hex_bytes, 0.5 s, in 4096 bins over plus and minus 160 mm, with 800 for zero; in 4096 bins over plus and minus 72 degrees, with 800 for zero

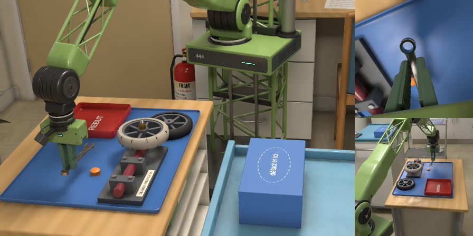R -335 795 1356, 1 100 0, -95 1 31, 12. Base. Camera 1600, -3 44 90, 100 6 0

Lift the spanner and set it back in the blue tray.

892945AC07FE80178CFFF800800800
